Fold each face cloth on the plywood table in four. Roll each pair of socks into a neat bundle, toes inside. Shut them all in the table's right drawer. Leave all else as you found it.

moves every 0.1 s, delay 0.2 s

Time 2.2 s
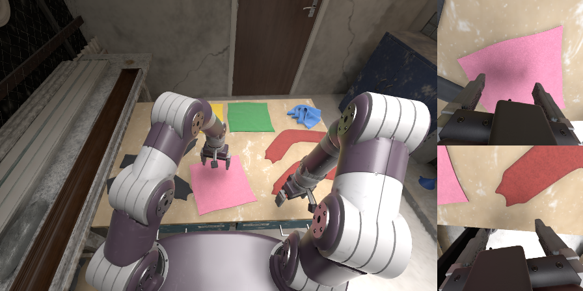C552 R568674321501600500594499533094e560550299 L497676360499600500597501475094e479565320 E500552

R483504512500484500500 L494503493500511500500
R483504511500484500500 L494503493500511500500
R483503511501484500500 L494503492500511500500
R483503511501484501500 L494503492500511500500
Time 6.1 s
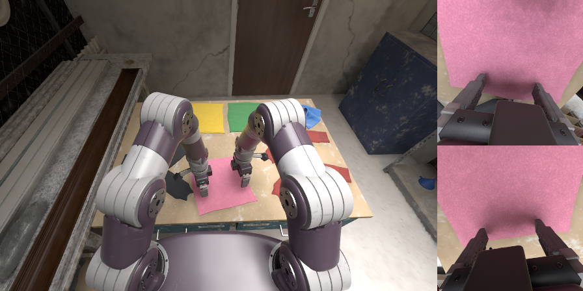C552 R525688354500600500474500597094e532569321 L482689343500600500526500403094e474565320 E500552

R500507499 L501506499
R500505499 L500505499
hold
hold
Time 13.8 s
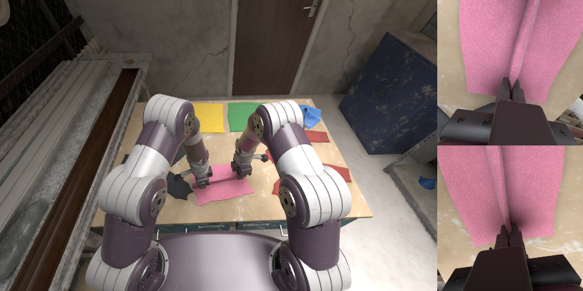C552 R525690354500600500474500597008e532571321 L483690343500600500526500403008e474567321 E500552

R500478499 L500478499
R501477501500501500500 L500477502500502501500
R502477502499503500500 L501477505500503501500
R503476504499504500500 L502477508499504500500
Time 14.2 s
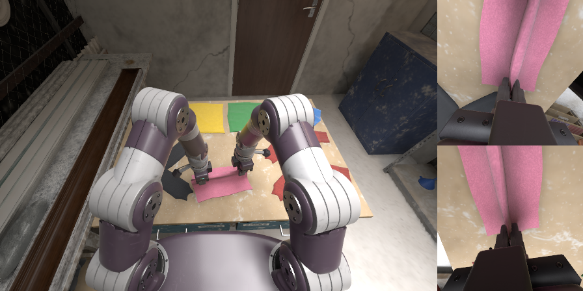C552 R525680354500600501475499597008e533564317 L483680343500600501525501403008e473560316 E500552

R504477505500504500500 L503478510499504500500
R505481506500504500500 L504481513500504500500
R505486507500504500500 L504485515500504500500
R505491508500504500500 L504491516500505500500
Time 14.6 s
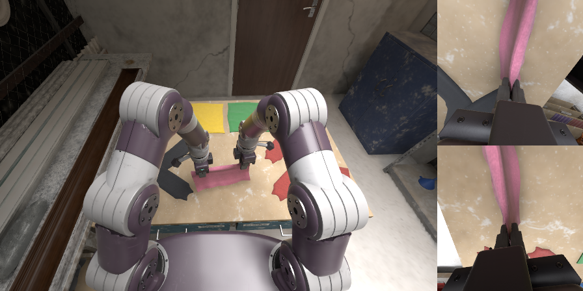C552 R527670356500600501480499598008e535558313 L484670347500600500520500402008e471554312 E500552

R505496509500506500500 L504496516500505500500
R505498509500507500500 L504498518500506500500
R505498510500507499500 L504498520501507500500
R505499511500507499500 L504499521501507500500
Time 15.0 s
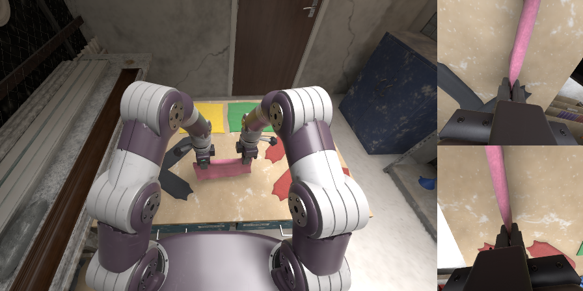C552 R529667360500600500488500599008e537557313 L486666354500600500512500401008e471554313 E500552

R505499512501506500500 L504499522500507500500
R504499510501505500500 L504499519500505500500
R503499506500504500500 L503499514501503500500
R502499503 L501499507501502500500
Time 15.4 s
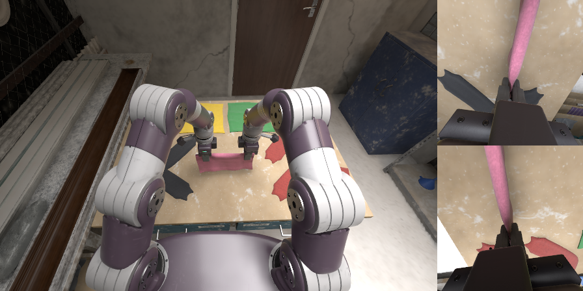C552 R531666365500600500497500600008e538559316 L487666364499600500502500400008e472559317 E500552

hold
hold
hold
hold
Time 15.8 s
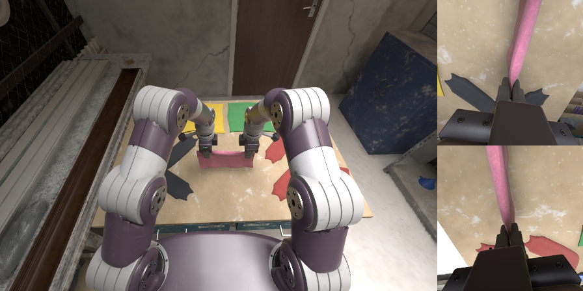C552 R532666367500600500500500600008e539560317 L488666367499600500500500400008e472561319 E500552

hold
hold
hold
hold
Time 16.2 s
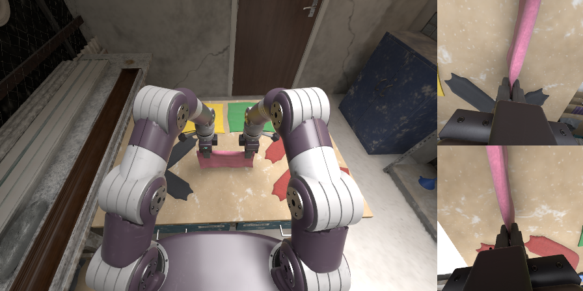C552 R532666367500600500500500600008e539560317 L488666367499600500500500400008e472561319 E500552

hold
hold
hold
hold
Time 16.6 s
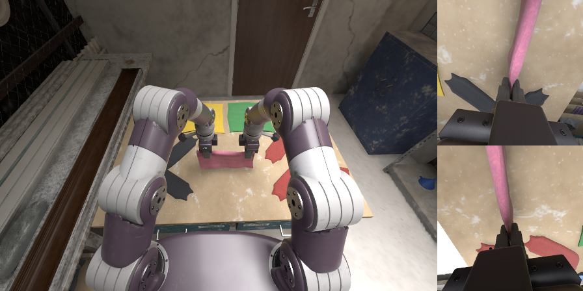C552 R532666367500600500500500600008e539560317 L488666367499600500500500400008e472561319 E500552

hold
hold
hold
hold
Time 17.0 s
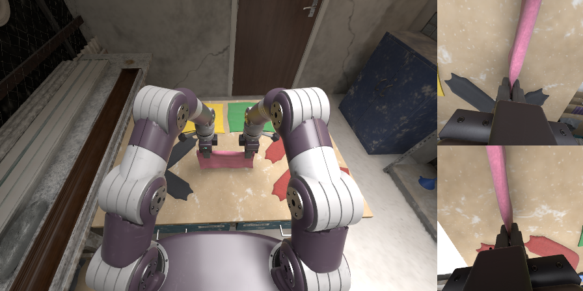C552 R532666367500600500500500600008e539560317 L488666367499600500500500400008e472561319 E500552

hold
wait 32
Re499496505 Le500502501
hold
hold
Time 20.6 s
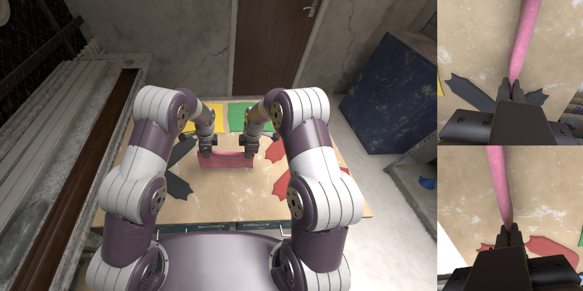C552 R532666367500600500500500600008e539560317 L488666367499600500500500400008e472561319 E500552

R500499499
L500499499
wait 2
R499501498502501500500 L500502498502500500500
R499505497504501500500 L500505497504500500500
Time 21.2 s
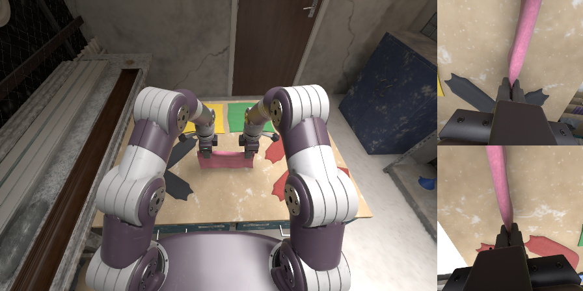C552 R532667367500600500500500600008e538559318 L488667367499600500500500400008e472561319 E500552

R500510495506500500500 L499509495506500500500
R500513493509500500500 L499513492509500500500
R500514490510500500500 L500514490510500500500
R501513488510500500500 L500513488510500500500
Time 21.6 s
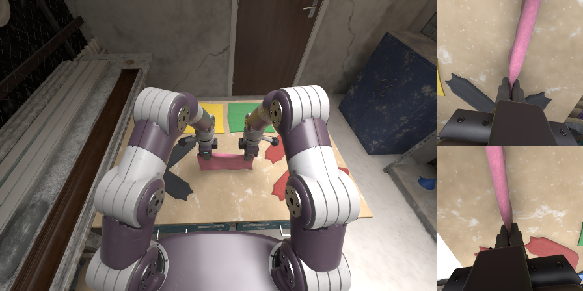C552 R532670366500600507500493600008e538559317 L488670366499600507500507400008e473561318 E500552

R502510489509500499500 L500510489508500500500
R500507491507500500500 L500507490506500500500
R499504494505500500500 L499506492505500500500e503500499
R500504494504500500500 L500505492505500500500
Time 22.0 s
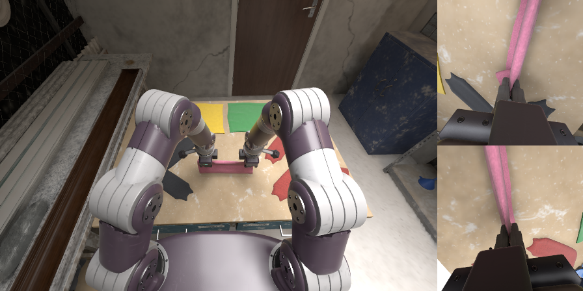C552 R532676362501598520500480598008e537559315 L488676362499598520500520402008e474561316 E500552

R499505492505500500500e499503495 L501505492504500499500
R499507489505500500500e499506492 L500506490505500499500e499504495
R499507489505500500500 L499507489505500500500
R500507489506500500500 L501508487506500500500
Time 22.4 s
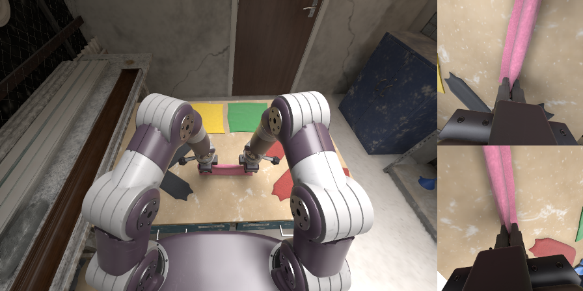C552 R532678359500596527500473596008e537559313 L488678359500596527500527404008e475561313 E500552

R501509486508500500500 L500508486508500500500
R501509484508500500500 L499508484508500500500
R500509485507500500500 L499509485506500500500
R501508488505500500500 L498509488505500501500
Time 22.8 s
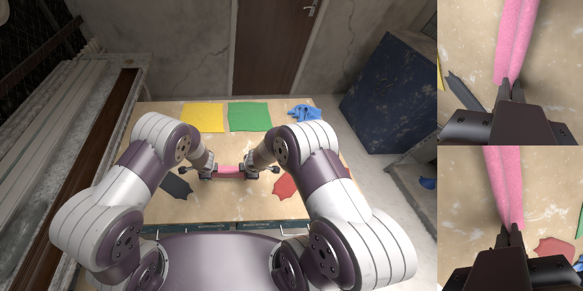C552 R532681354500593537500463593008e538565300 L488681354500593537500537407008e474565304 E500552

R502508489504500499500 L499508489504500500500
R502507489504500499500e498498502 L499506489504500500500e491515477
R500506489504500500500 L498506489504500501500
R497507489505500501500e495495511 L498505489504500501500e500505493
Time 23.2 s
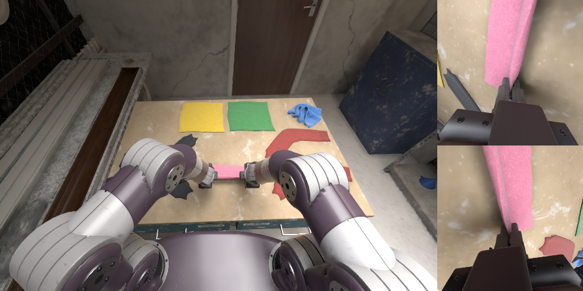C552 R532682349501590544500456590008e540571287 L488682350500590544500544410008e471570294 E500552

R497508488505500501500e495500507 L498506489503500500500e504501500
R498505491504500501500e497501503 L499505492502500500500e504501500
R500503494e499502501 L499503494502500500500e503502500
hold
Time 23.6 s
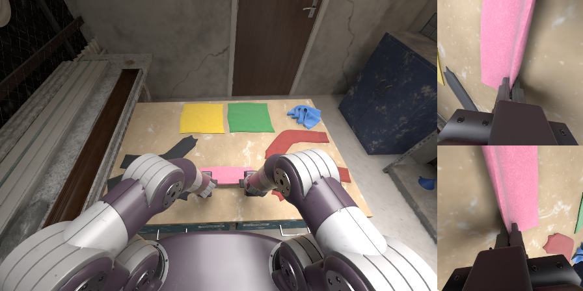C552 R532688345501587549500451587008e539573290 L488688346500587549499549413008e470577289 E500552

hold
hold
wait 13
R500499499501500500538 L500500500500500500538
hold
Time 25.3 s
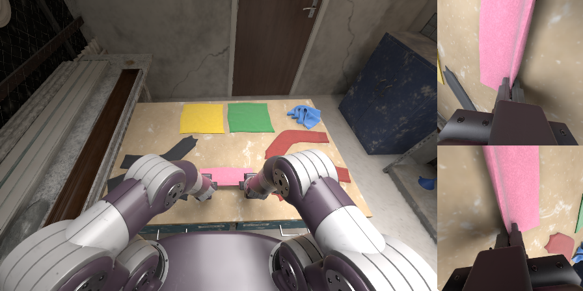C552 R532688345500587550500450587008e538574290 L488688345500586550499550414008e471577289 E500552

hold
R500500499
hold
hold
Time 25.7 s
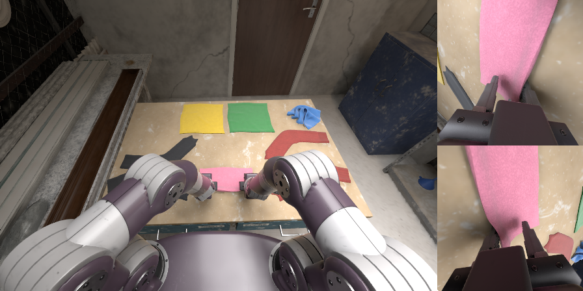C552 R532688345500586551500449586046e538574290 L488688345500586550499550414046e471577289 E500552

hold
R500497496 L499497495
R500493493 L499494492
R500489492 L500490491
R500487492499500500500 L500486492500499500500
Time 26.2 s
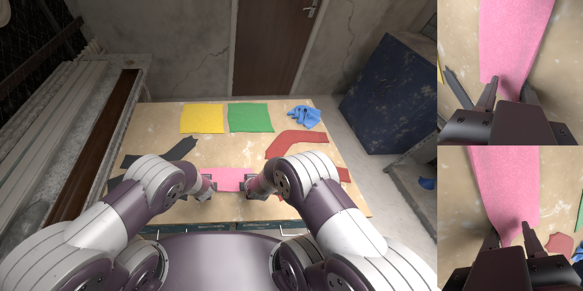C552 R532688344500586550500450586046e538574289 L488688344500586550499550414046e471577288 E500552

R501484496497503499500e501492496 L496483497497497501500e507477511
R503483502495506498500 L490482504495494503500
R505482508494507498500 L482481510493492504500
R505482512493508498500 L475479515493491503500
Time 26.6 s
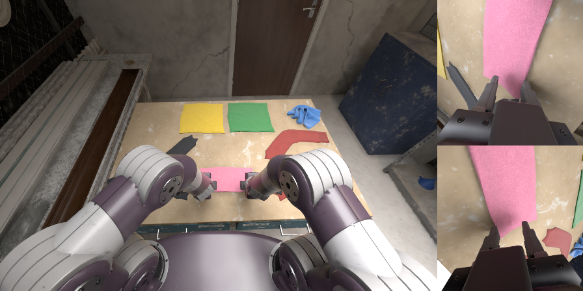C552 R532680342503588548502452587046e539568287 L487680342498588548502548412046e471569289 E500552

R504484512493509498500 L472480517493491503500
R504487510493510498500 L472481517493490504500
R503491508494512499500 L475483515494489503500
R500495506495514500500 L479486514496487500500
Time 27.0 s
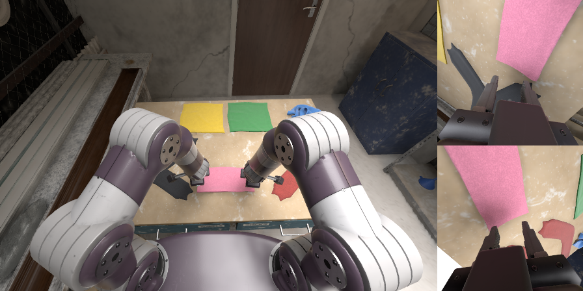C552 R535673346510592539512460591046e536557296 L476672348488592538511539409046e471557298 E500552

R497496504495515501500 L481488513497486499500
R496496503495516502500 L481488512497486499500
R494497503495516502500 L481489513497486499500
R493497502495516502500 L483490512498487499500
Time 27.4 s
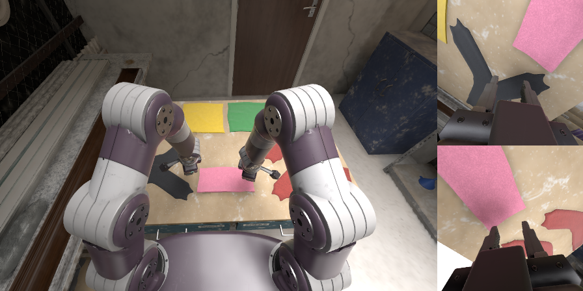C552 R534671349516595528532468589046e532552306 L467666354482594528529532410046e468551306 E500552

R492497501496516502500 L484491511498486498500
R491498500496516502500 L486491511498486498500
R490499500495516502500 L487492509497486499500
R490499499495516503500 L488492509497487498500
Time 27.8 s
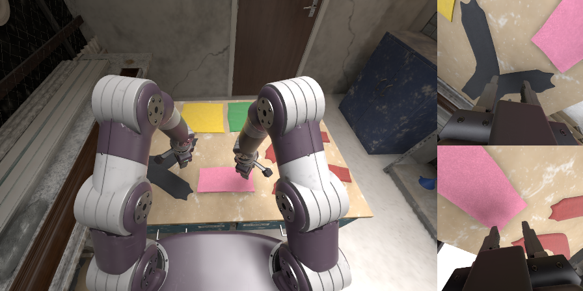C552 R531670349519597517554476581046e530551311 L459662359480596520548527417046e464549309 E500552

R490499498497516503500 L490493508498487497500
R490500498499516504500 L491494506499486496500
R490500498500516504500 L492494505499485496500
R490501498500516504500 L492494507499485495500
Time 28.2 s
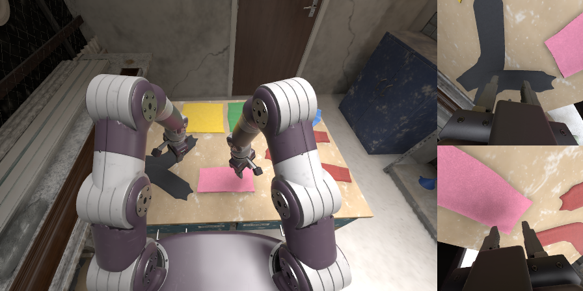C552 R527670349517598507572483567046e528552312 L455659363480597512565522427046e460550312 E500552

R490502499500516505500 L493495507499486495500
R489502499500516505500 L493495506499486495500
R488502498500516504500 L494495505500486495500
R487503498500516504500 L494495504500486495500
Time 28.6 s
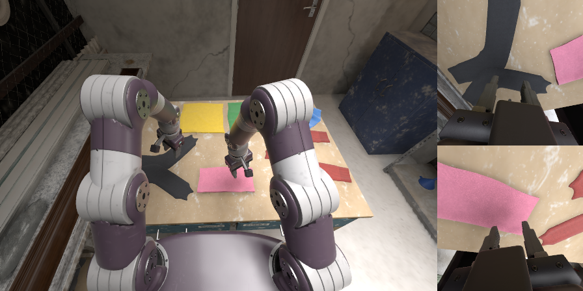C552 R522671349512599503588488547046e527553313 L451657366486599506581515443046e457551313 E500552

R487504498500517505500 L495495504499486495500
R487504498500516505500 L496496504499485495500
R487504498501516504500 L497497503499485495500
R487504498501516504500 L498497503499486495500
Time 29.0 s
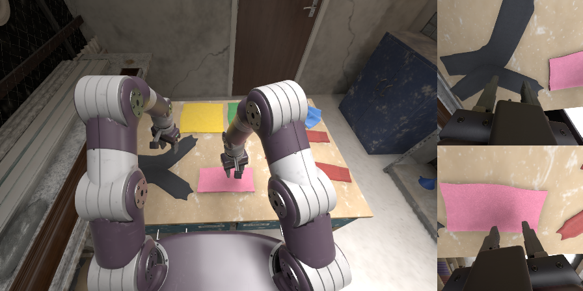C552 R516672349506600500597494523046e526555314 L449655368493600502592507462046e453551315 E500552

R489504498500513504500 L498498502500489496500
R492503498500509503500 L499499501500492498500
R496501498 L500499499500496499500
L501498499
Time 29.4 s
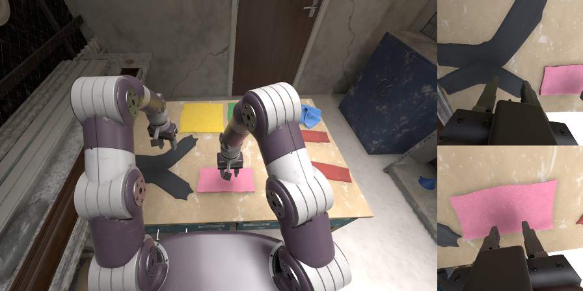C552 R511675348501600500600499502046e524557315 L448655370499600501598501480046e451553316 E500552

hold
L501499499
hold
hold
R500503500500501500540
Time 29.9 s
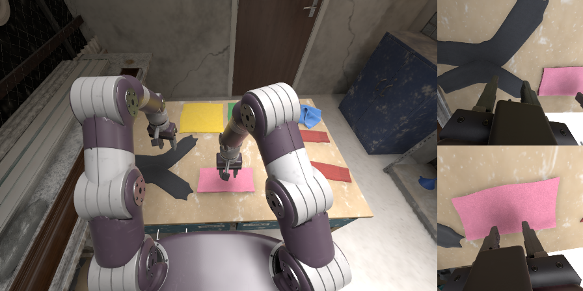C552 R510675348500600500600500500046e524557315 L448655370500600501598500482046e450553316 E500552

R500507500500501500540
R499511500500500500540
R498513500500499500513
R499514500
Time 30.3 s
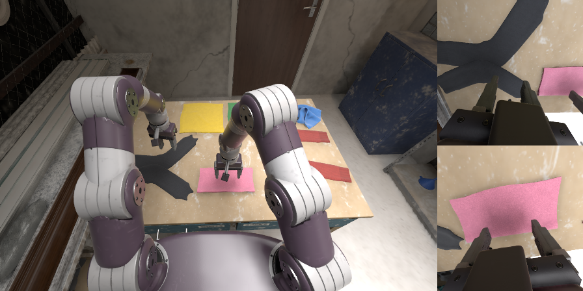C552 R510677348500600500600500499086e523558316 L448655370500600501598500482046e450553316 E500552

R500514499
R500512500
R500511500
R500510499
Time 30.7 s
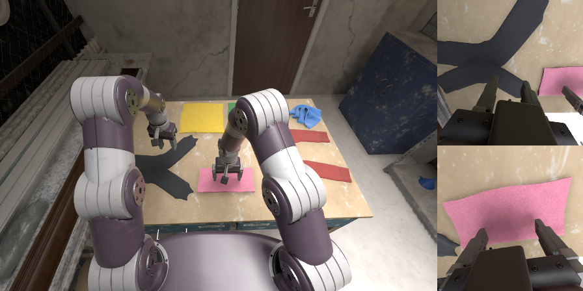C552 R509684349500600500600500500094e522563319 L448655370500600501598500482046e450553316 E500552

R500510499
R500509499
R501508499
R501506499
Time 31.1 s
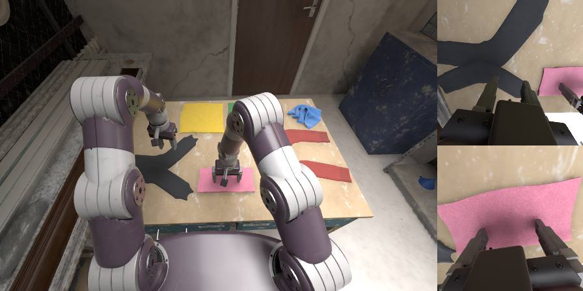C552 R509688349500600500600500500094e520567321 L448655370500600501598500482046e450553316 E500552

R501504499
R500502499
hold
hold
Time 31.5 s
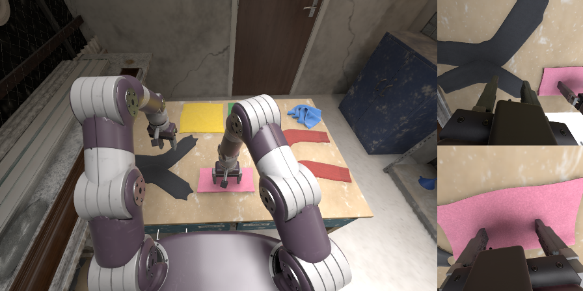C552 R509691349500600500600500500094e520569323 L448655370500600501598500482046e450553316 E500552

R501501499500500500490
R501501499500500500490
R501501499500501500490
R501501499500501500490
hold
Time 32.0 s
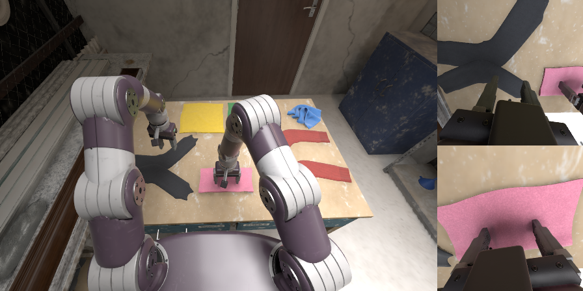C552 R509691349500600500600500500084e520569323 L448655370500600501598500482046e450553316 E500552

R500501499500500500497
hold
hold
hold
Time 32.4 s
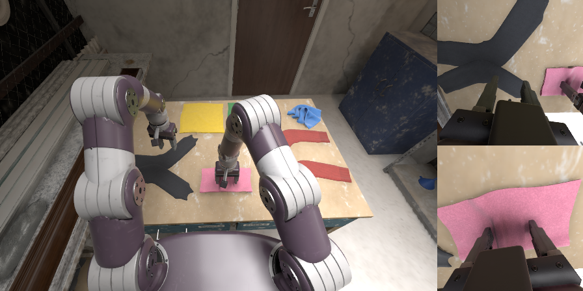C552 R509691349500600500600500500072e520569323 L448655370500600501598500482046e450553316 E500552

hold
R501501499500500500490
R501501499500500500490
R501501499500500500490
hold
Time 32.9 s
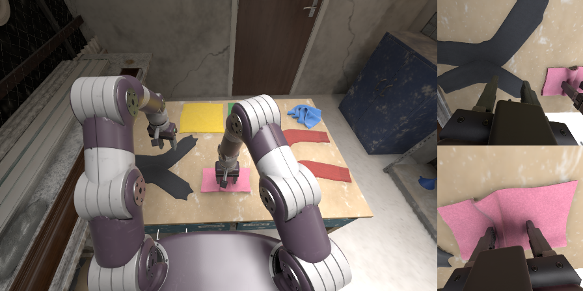C552 R509691349500600500600500500062e520569323 L448655370500600501598500482046e450553316 E500552

hold
hold
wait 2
R501501499500500500490
R501501499500500500490
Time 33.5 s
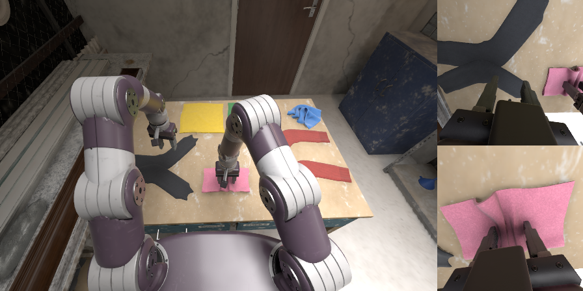C552 R509691349500600500600500500052e520569323 L448655370500600501598500482046e450553316 E500552

R501501499500500500492
hold
hold
hold
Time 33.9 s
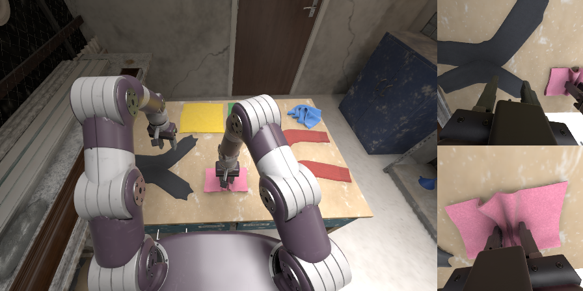C552 R509691349500600500600500500035e520569323 L448655370500600501598500482046e450553316 E500552

hold
hold
R500501498500500500529
hold
R501501499
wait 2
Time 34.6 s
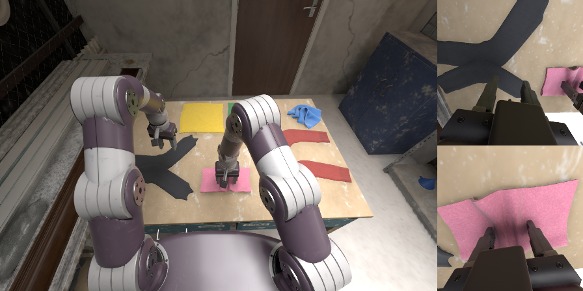C552 R509691349500600500600500500064e520569323 L448655370500600501598500482046e450553316 E500552

hold
R501501499500500500530
hold
hold
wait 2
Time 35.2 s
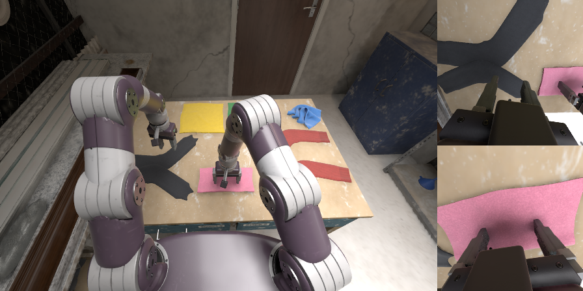C552 R509691349500600500600500500094e520569323 L448655370500600501598500482046e450553316 E500552

hold
R501494503
R501488507
R500490505
R500495501
hold
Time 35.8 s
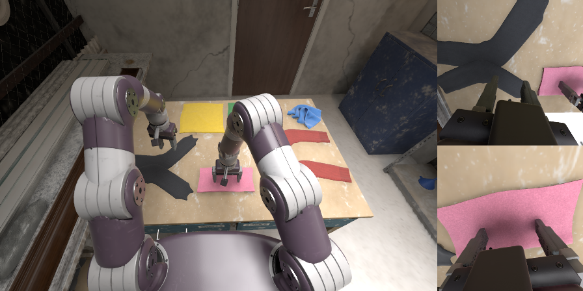C552 R509689350500600500600500500094e521568322 L448655370500600500598500482046e450553316 E500552

hold
R501500499500500500468
hold
hold
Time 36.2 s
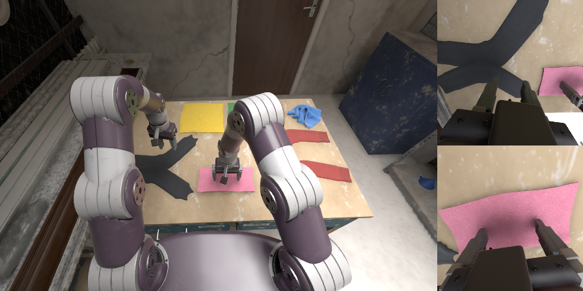C552 R509687351500600500600500500094e521567322 L448655370500600501598500482046e450553316 E500552

R500499499
hold
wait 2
R501501499
R501503499
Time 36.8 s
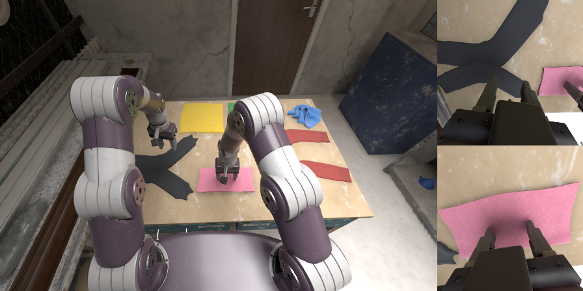C552 R509688351500600500600500500062e521567322 L448655370500600501598500482046e450553316 E500552

R500505499
R500507499
R500506499
R500504499
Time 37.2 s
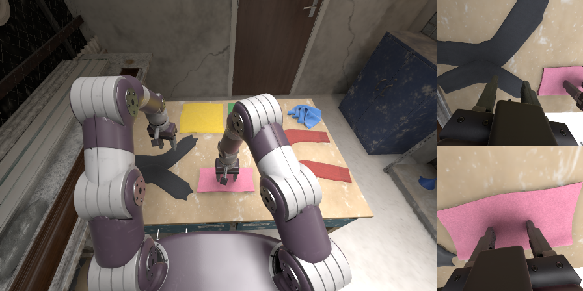C552 R509689351500600500600500500062e521568322 L448655370500600501598500482046e450553316 E500552

hold
R501501499
hold
hold
R501501499500500500490
